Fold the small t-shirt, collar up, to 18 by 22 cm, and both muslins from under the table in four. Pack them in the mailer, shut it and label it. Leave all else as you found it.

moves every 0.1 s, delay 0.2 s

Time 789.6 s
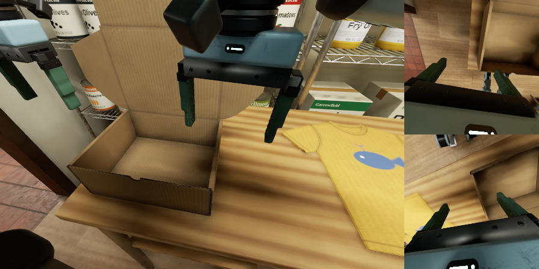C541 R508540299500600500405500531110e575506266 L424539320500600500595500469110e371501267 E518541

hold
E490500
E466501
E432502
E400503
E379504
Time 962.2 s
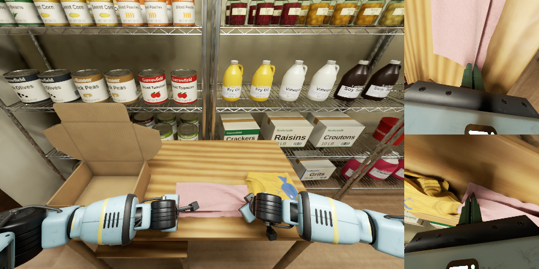C536 R546657339500586550415527454002e613588280 L471657335500587550501550413002e399594287 E500536

R500501498500500500516 L499501496500500500516
R500500497 L500499496
R500498497500500500522 L500498497500500500522
R500496496 L500496496
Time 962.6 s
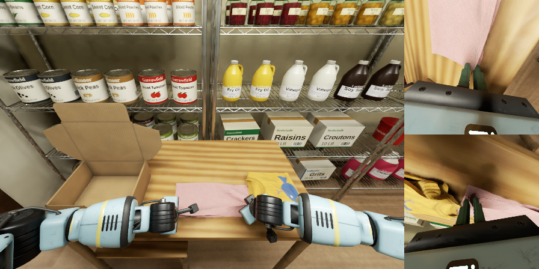C536 R546657337500586550415527454018e614589279 L470657333500587550501550413018e398594286 E500536

R500494496500500500505 L500495495500500500505
R500494496 L500494495
R500493496500500500504 L500493496500500500504
R501487493 L501486493
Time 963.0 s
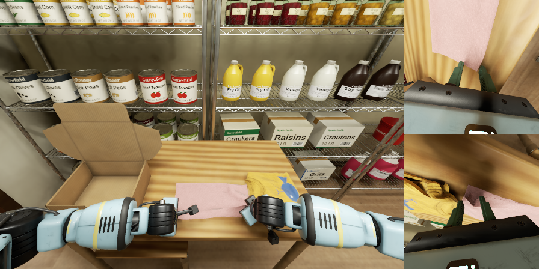C536 R546655336499586550415527454036e615588279 L470655331500587550500550413036e397594286 E500536

R500479490 L501479490
R500472487 L501472488e495489504
R500470487 L500470487e496487505
R500479492 L500479492
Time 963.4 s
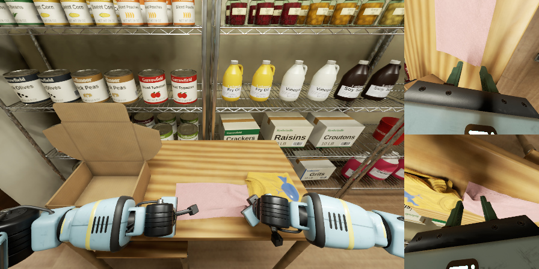C536 R546647332499586550415526454040e617585278 L471647327500587550501550413040e396591287 E500536

hold
hold
hold
hold
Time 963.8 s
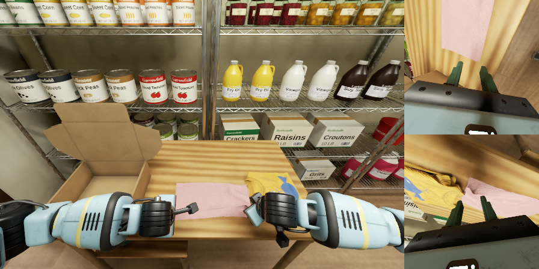C536 R546642330499586550415526454040e619583278 L471642325500587550500550413040e395589288 E500536

hold
B504498500
B515494500
B530488500
B542482500
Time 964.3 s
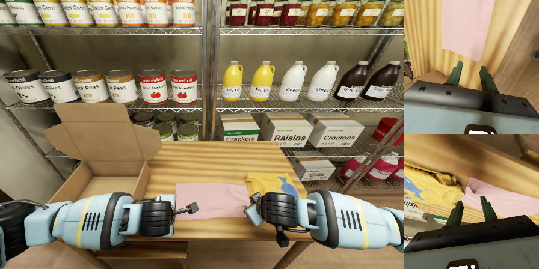C536 R546641330500586551415527454040e619583280 L471642326500586550500550414040e396589289 E500536

R502503505499500500500 B547480501
B544482501
B534486500
L498499497 B518492500
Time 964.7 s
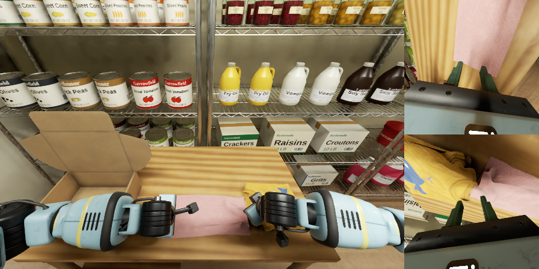C537 R546642330500587550415526454040e618583277 L471642325499587550500550413040e394589287 E500536

hold
hold
hold
hold
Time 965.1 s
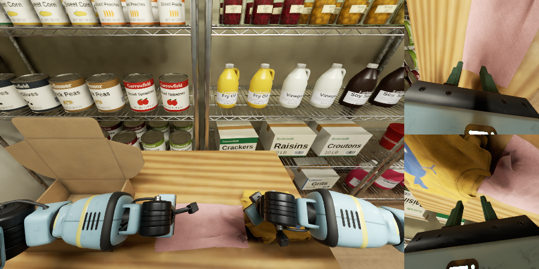C536 R546642330500587550416526453040e618583279 L471642325500587550500550413040e395589288 E500536

hold
hold
hold
hold
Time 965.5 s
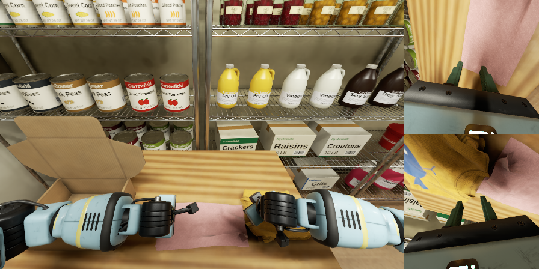C536 R546642330500587550416527454040e618583278 L471642325500587550500550413040e395589287 E500536

E500507
E500522
E500535
E500532
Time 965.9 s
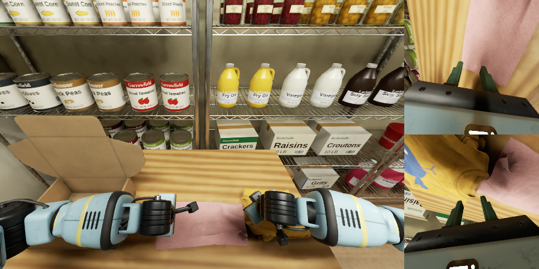C538 R546641330500587550416527454040e618582279 L471641325500587550500550413040e395588288 E500538

hold
hold
hold
hold
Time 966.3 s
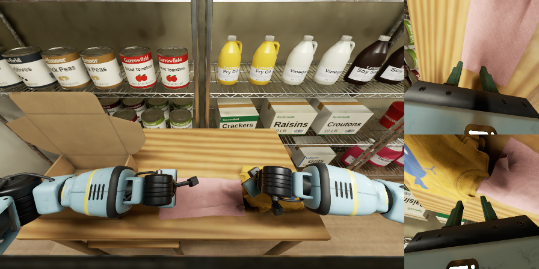C544 R546639331500587550416527453040e618580280 L471639326500587550501550413040e395586289 E500544

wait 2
R500499501499504501500 L500500499499499500500
R500499502499508503500 L500500498499497499500
R499498504498512505500 L500500497498496498500
R499498505498515506500 L500500497498495498500
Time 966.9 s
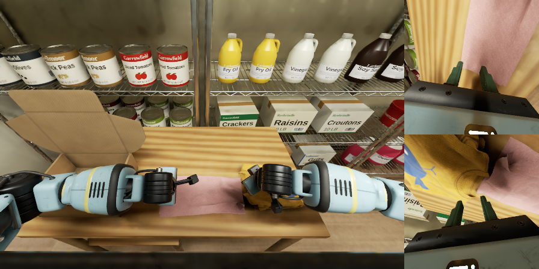C544 R546639332500587549414525457040e618581280 L471639326499587549502549413040e395586289 E500544

R498497505498517506500 L500499497498494498500
R498498504497517506500 L500500496497494497500
R498498504497517506500 L500500496497494497500
R498499504497517506500 L501500496497494498500
